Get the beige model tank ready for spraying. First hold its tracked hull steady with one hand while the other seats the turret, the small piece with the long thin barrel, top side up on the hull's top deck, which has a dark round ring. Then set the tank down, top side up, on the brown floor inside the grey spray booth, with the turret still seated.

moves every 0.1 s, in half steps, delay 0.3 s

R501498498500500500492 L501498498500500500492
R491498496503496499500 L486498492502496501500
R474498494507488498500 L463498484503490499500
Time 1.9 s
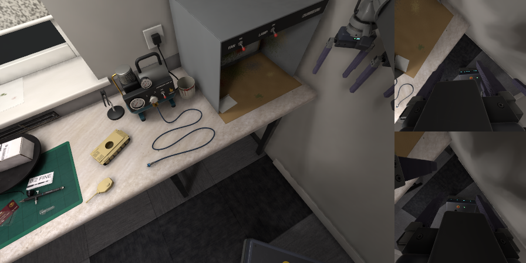C559 R627616345500600500596500470080e628553320 L607616368500600500596500471080e600553344

R450496489511480498500 L435496468504480500500
R433494485516474498500 L413496458507474498492
R421494482519470496492 L399496450507470498500
R411492481520470497500 L394496446509470499492
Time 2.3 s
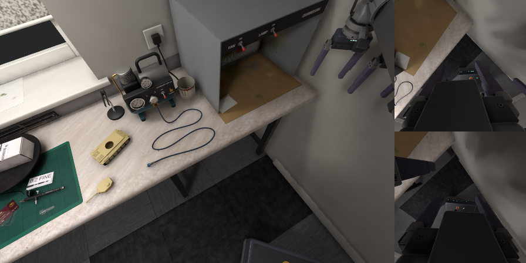C559 R624616345501600503597500476073e626553318 L602616367500600501597500475072e597553342

R408492484518470498494 L399496446508472501500
R404492482517470500500 L398496448508472501500
R401490483516470502500 L395496449508470501500
R400490483516472504500 L397496450508470501500
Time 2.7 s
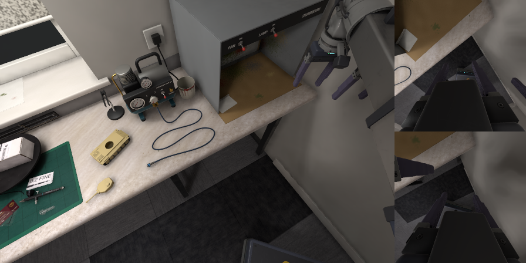C559 R608615341501599516600500496060e613553308 L582616357500600506600500495058e580553330

R396490486516472504500 L395496451510470502500
R395488487514472503500 L394494453509468504500
R397488490514472503500 L394494457511468504500
R396488492513474505500 L390492462511468504500
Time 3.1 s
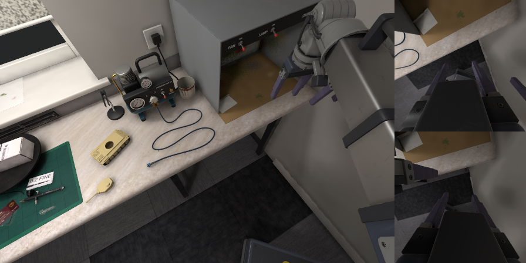C559 R587613338496596526599500516058e599553299 L561615346498599512599500516058e563553316

R398488493513474505500 L387492465513466505500
R399488495510474506500 L388490467514464508500
R401488496510474506500 L389488470513464510500
R402488499510476506500 L389488472513464511500
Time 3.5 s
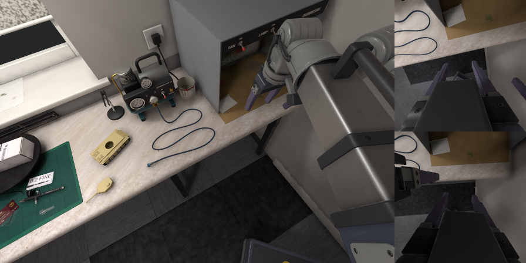C559 R563611336487593534593499537058e581553292 L536614337492598520591499541058e543553300

R405488497510476506500 L389486472513464511500
R405488497508476507500 L391484471513464511500
R409486497508476507500 L394484470512464513500
R411486498510476508500 L396482468512464513500
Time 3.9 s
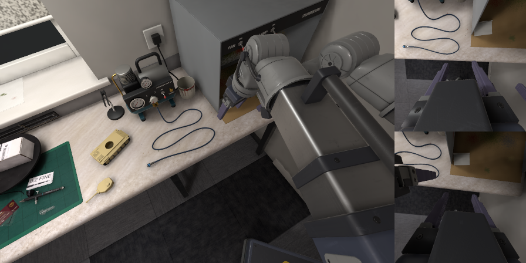C559 R546610336479590537586500550058e572553290 L516613332482595525580500560058e534553293

R412486496510476508500 L399482467511462515500
R416486495508478507500 L402480466509462514500
R417486494507478509500 L405480463509462516500
R420486495507478509500 L407480462507464516500
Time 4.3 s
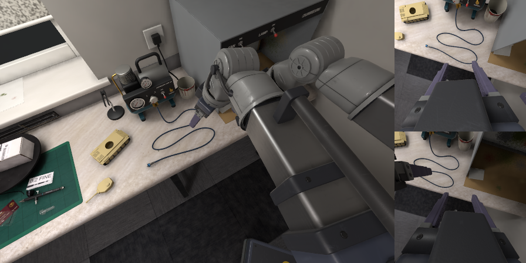C559 R526607336468587538577500564058e561553290 L494610326468591526563500578058e523553287

R423484494507478509500 L411480463507464516500
R425484495507478509500 L413480464505462515500
R431486497505478508500 L418478464505462515500
R432486497505480508500 L419478465502462516500
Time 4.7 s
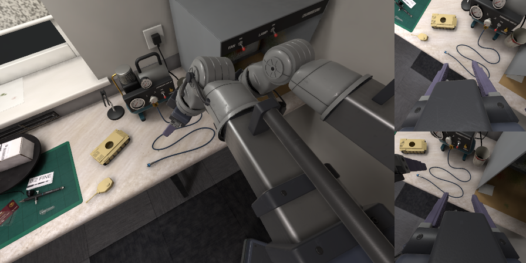C559 R509605335458583536566500575058e551553291 L474607319453586521540500592058e515553283

R434486498505480508500 L421478465501462515500
R438486500505482508500 L424480469501462513500
R440486500503482508500 L426480469501462513500
R442486499503482508500 L430480471499462513500
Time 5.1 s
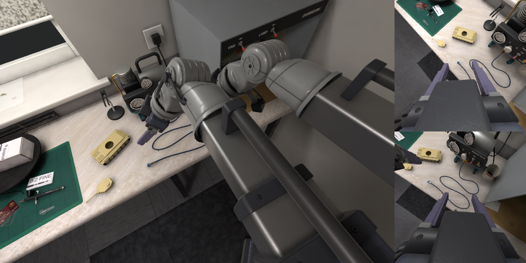C559 R493602334448579532552500585058e541553293 L455603311439579507511500599058e505553284

R446486501503482508500 L432480471498462512500
R448486501503482508500 L433480474498462512500
R448486501503484508500 L437480475498462512500
R448484501503484508500 L437480475496462511500
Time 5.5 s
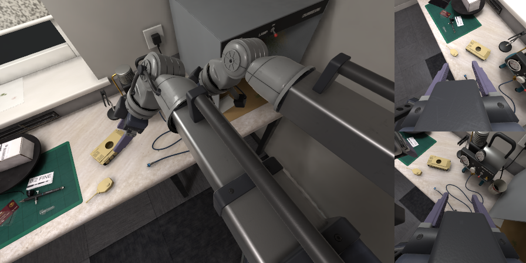C559 R481600334440575527541500591058e534553297 L440599305434574490484500599058e494553290

R449484499503484510500 L436480477496460511500
R449484499503484510500 L437480480495462509500
R449484498503482510500 L437480480494462510500
R448484497503482510500 L440478479494462510500
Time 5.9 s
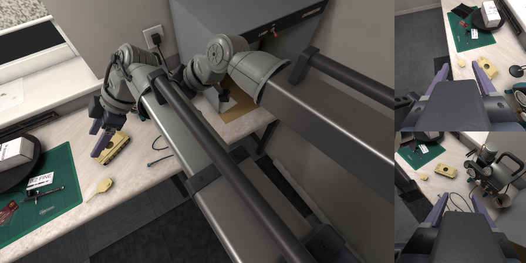C559 R471598335434572522532500595058e529553300 L428597301434569472462500592058e485553296

R452484496501484509500 L445480481495464509500
R461484496502488507500 L456482487495470507500
R474486496500490504500 L468484490496478505500
R482488495500492504500 L479486492497484503500
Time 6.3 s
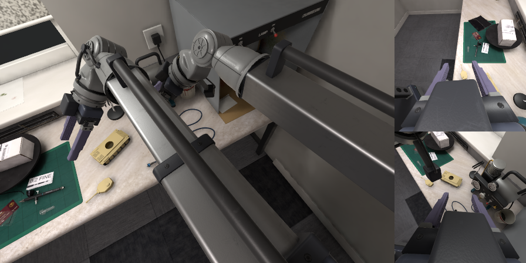C559 R459596334427567514519500598058e521553306 L414593296440563451436500577058e467553307

R491490496 L489490496
L496494499499496502500
hold
R502496501
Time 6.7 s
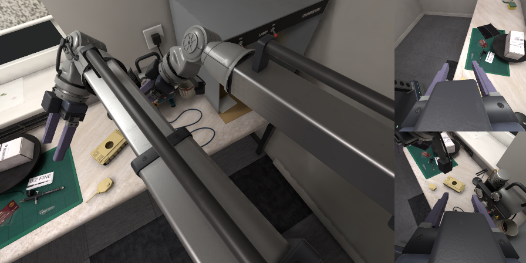C559 R455594334425565510513500599058e518553307 L409591295445561442427500569058e459553311

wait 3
R504496500
L504496500
hold
R503496499
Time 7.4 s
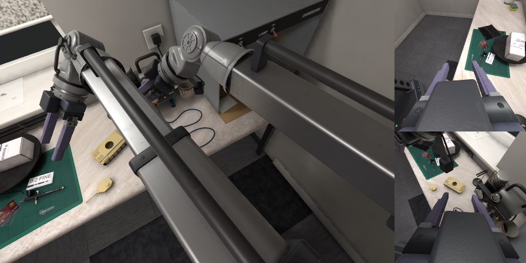C559 R454594334424565510513500599058e518553308 L408591295446561442427500568058e458553311

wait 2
R503498499
R503504499e498508499 L501504498e497508501
R501514498e498518499 L501514498e497518501
R500526500e497530501 L503526499e497530501
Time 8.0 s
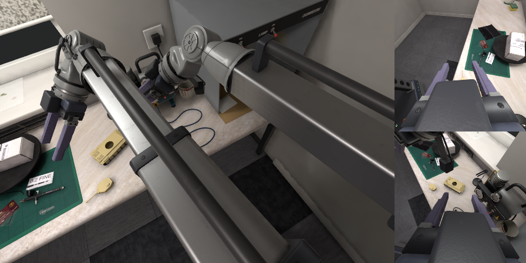C559 R455594334424565510513500599058e518553308 L409591295446561442427500568058e459553311

R500534500e497538501 L503534499e497538501
R503544499e497544501 L503544499e496544500
R503552499e496546500 L502552501e494546500
R503558499e493548502 L502556501e494548498
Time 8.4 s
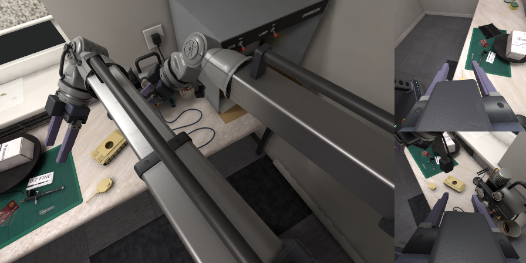C559 R455599334424565510513500599058e518558308 L409596295446561442427500568058e459558311

R503554499e493546502 L501554498e494546498
R503550499e497546501 L501550498e496546500
R503550499e497548501 L503550499e496548500
R502550501e497546501 L502550501e497546501
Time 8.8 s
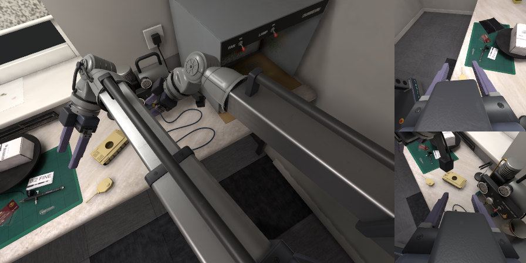C559 R455610334426566510513500599058e517568308 L409607295446562443427500568058e458568311

R502550501e497546501 L503548499e497546501
R501550498e497548501 L503548499e497548501
R501548498e498546499 L503548499e497546501
R503548499e498548499 L502548501e497548501
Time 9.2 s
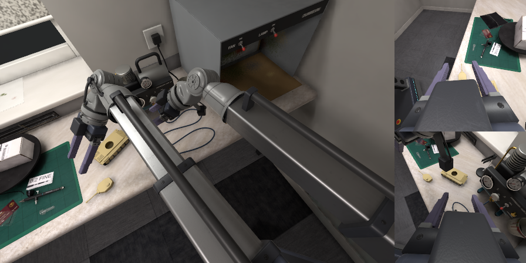C559 R455620334426566510513500599058e517578308 L409617295446562443427500568058e458578311

R502552501e497548501 L500552500e496548500
R502550501e497548501 L503550499e496548500
R501550498e496546500 L503550499e496546499
R503548499e498548499 L503548499e497548501
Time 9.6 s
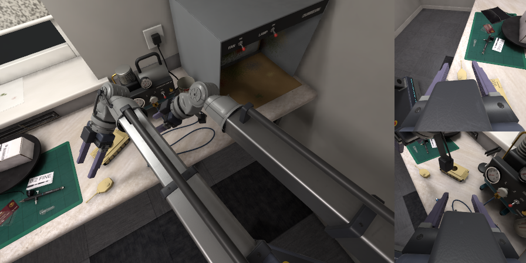C559 R455630334426566510513500599058e518588308 L409627295446562443427500568058e458588311

R503550499e497546501 L500550500e496546500
R503548499e497548501 L501548498e497548501
R501550498e497548501 L503550499e497548501
R500550500e497548501 L503548499e497548501
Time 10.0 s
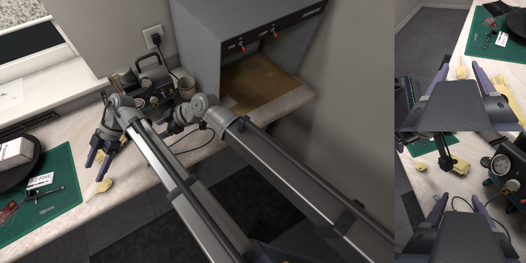C559 R455640334426566510513500599058e518598308 L409637295446562443427500568058e458598311

R502546501e497548501 L502546501e497548503
R503538499e504546500 L500538500e500546504
R503528499e504538500 L502528501e500538504
R502516501e500522500 L503516499e499522502
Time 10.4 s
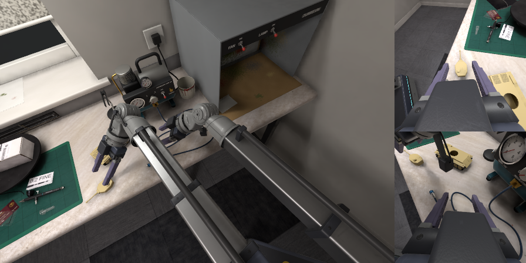C559 R455650334425566510513500599058e517608308 L409647295446562442427500568058e458608311

hold
hold
hold
hold
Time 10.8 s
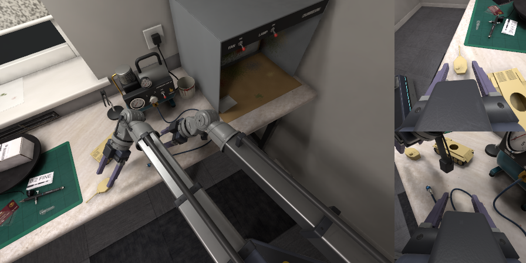C559 R455654334424565510513500599058e518613308 L409652295446560442427500568058e459613311

L493510491504500495500
L488522482511500489500
L488530480514500486500
L494530489516500487500
L498522495513500488500
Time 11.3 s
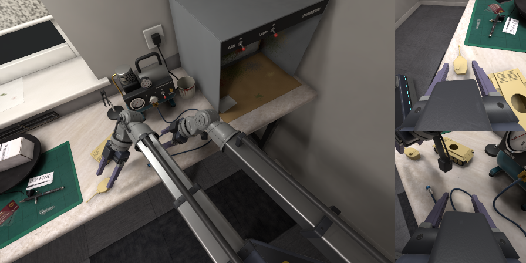C559 R455654334424565510513500599058e518613308 L407654293448564444427500568058e456613309

L501514498509500493500
L502506501
L501500498503500499500
hold
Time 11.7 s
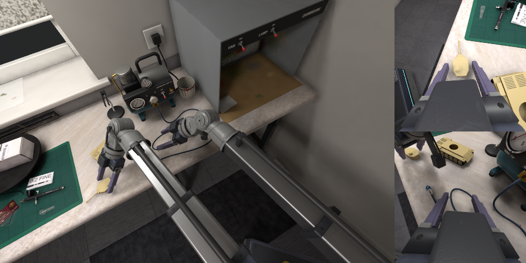C559 R455654334424565510513500599058e518613308 L406659292453573450427500568058e452613304

L500496500500500500492
L502496501
hold
hold
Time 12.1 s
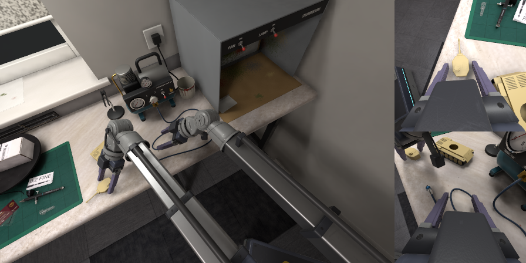C559 R455654334424565510513500599058e518613308 L406660292454574451427500568058e452613304

L501496498500500500492
hold
L503496499500500500492
L502496501
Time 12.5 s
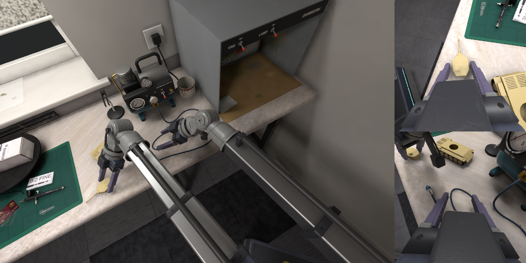C559 R455654334424565510513500599058e518613308 L406660292454574451427500568042e452613304

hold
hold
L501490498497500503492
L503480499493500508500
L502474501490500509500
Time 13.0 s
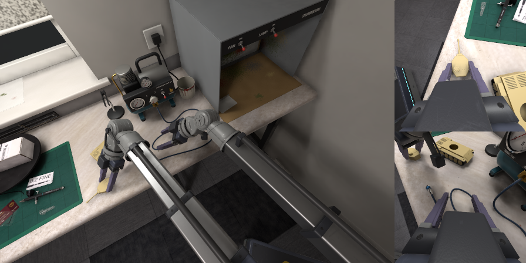C559 R455654334424565510513500599058e518613308 L406660292454574451427500568040e452613304

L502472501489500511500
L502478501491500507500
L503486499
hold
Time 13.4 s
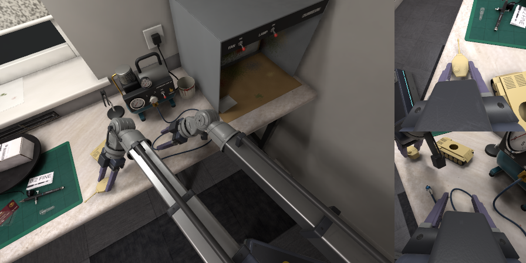C559 R455654334424565510513500599058e518613308 L406657292451569447427500568041e454613306

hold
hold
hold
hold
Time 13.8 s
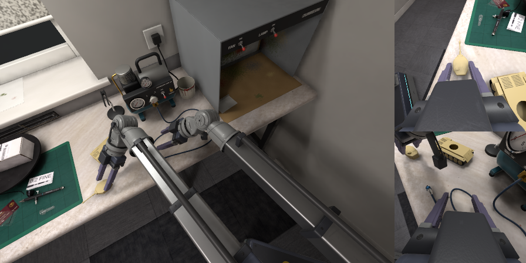C559 R455654334424565510513500599058e518613308 L406655292449566445427501568042e455613307

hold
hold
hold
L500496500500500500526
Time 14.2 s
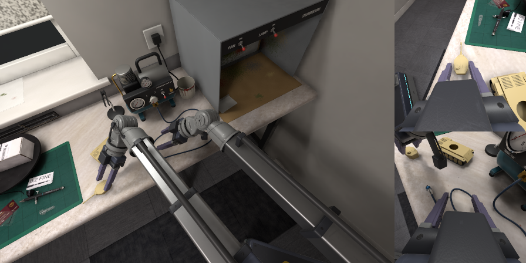C559 R455654334424565510513500599058e518613308 L406655292449566445427501568041e455613307

hold
hold
L503496499
hold
hold
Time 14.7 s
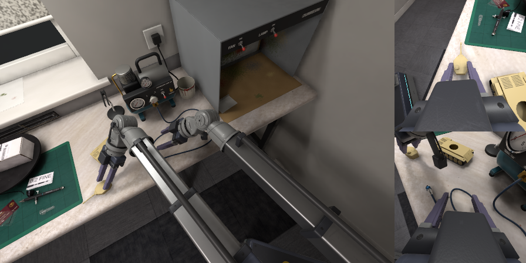C559 R455654334424565510513500599058e518613308 L406655292449566445427501568038e454613307

hold
hold
L501500498503502499500
L498508495506506496500
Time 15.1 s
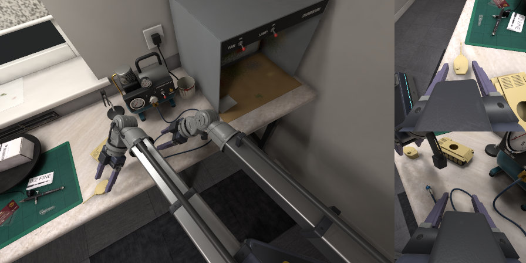C559 R455654334424565510513500599058e518613308 L406655292449566445427501568058e455613307

L497512492509508493500
L494514493509508493500
L497512497507506492500
L497508497504506495500
L500502496503504497500
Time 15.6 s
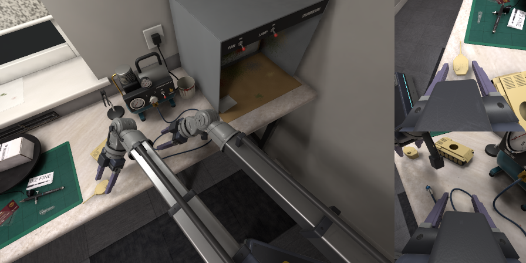C559 R455654334424565510513500599058e518613308 L406657291449569449429500571058e454613304

L500500496
hold
hold
L502498501500500500492
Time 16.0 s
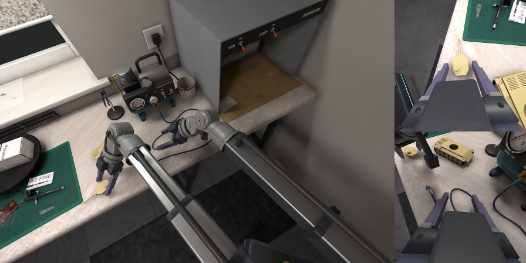C559 R455654334424565510513500599058e518613308 L405660290450573454432500573058e453613301

hold
hold
L503496499500500500492
hold
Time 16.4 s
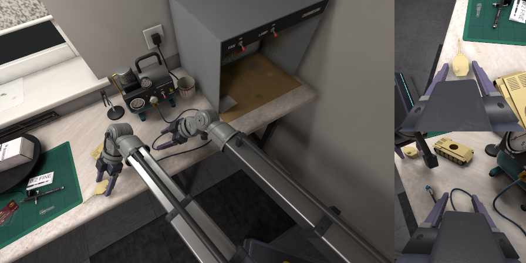C559 R455654334424565510513500599058e518613308 L405660290451574454432500573058e453613300

L502496501500500500492
L500496500
L500496500500500500492
hold
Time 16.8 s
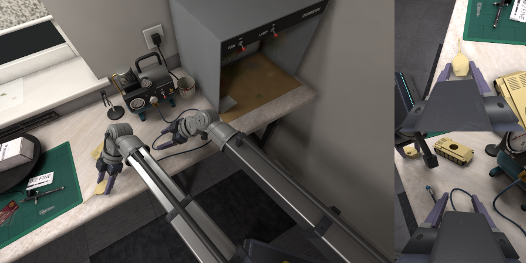C559 R455654334424565510513500599058e518613308 L405660290451574454432500573042e453613300

hold
L503494499499500502500
L503486499496500505500
L502476501492500510500
L502472501489500511500
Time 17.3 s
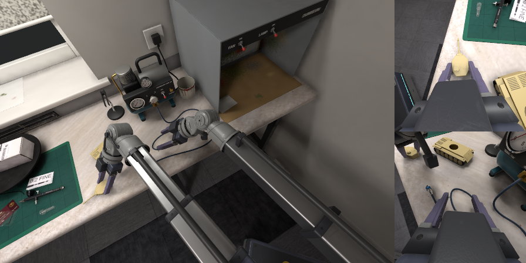C559 R455654334424565510513500599058e518613308 L405660290451574454432500573040e453613300

L501474498491500512500
L501482498
L503490499497500503500
hold
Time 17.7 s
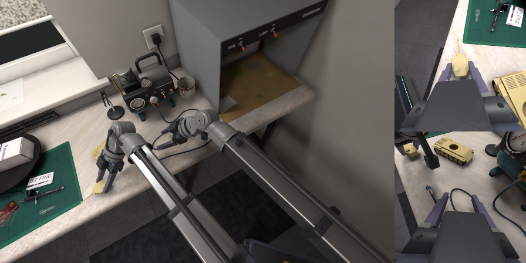C559 R455654334424565510513500599058e518613308 L405656290446568450432500574040e455613302

hold
hold
L509496505500508500500
L517496511500518500500
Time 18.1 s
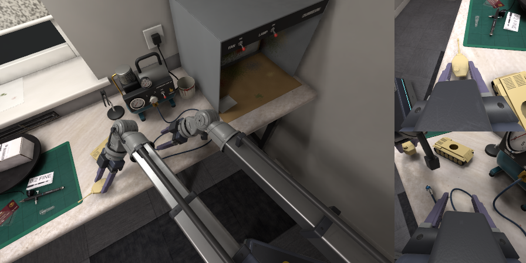C559 R455654334424565510513500599058e518613308 L405655290445566449432500573040e456613303

L530496518500528500500
L534496522502534501500
L537496525502538501500
L539496526500540500500
L537496525500538500500
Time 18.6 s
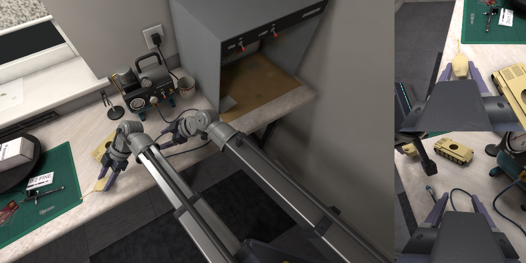C559 R455654334424565510513500599058e518613308 L408655292440566455441501580040e461613301

L537496525500538500500
L537496525500538500500
L537496525500538500500
L537496525502538501500
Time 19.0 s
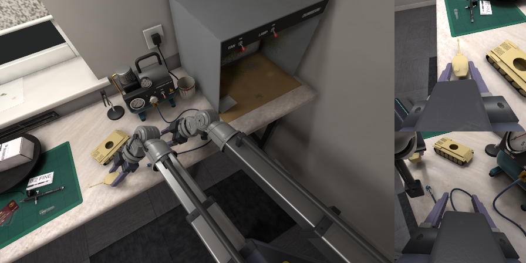C559 R455654334424565510513500599058e518613308 L415655297430566473464500593040e474613294

L538496523500538500500
L538498523501538498500
L536502524501536496500
L528510517501526492500
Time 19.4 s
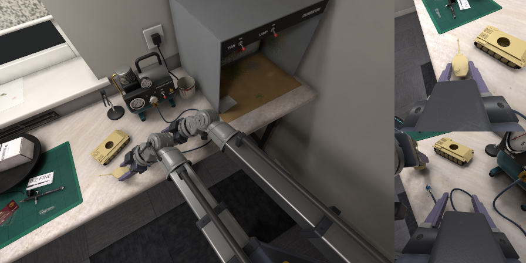C559 R455654334424565510513500599058e518613308 L423655303425566495493500600040e486613285

L517516511498516489500
L509516505498508489500
L504512501497504490500
L503506499498502493500
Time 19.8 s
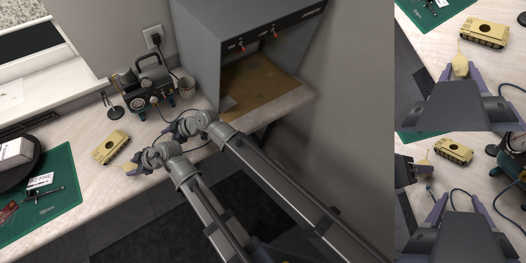C559 R455654334424565510513500599058e518613308 L429656307427568510513500599040e489613280

L503504499500500496524
hold
hold
hold
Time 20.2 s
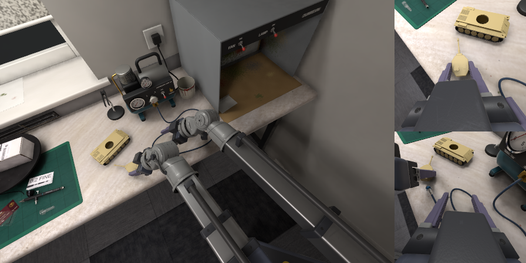C559 R455654334424565510513500599058e518613308 L430660308433573512518500598040e487613280

hold
hold
L500496500
hold
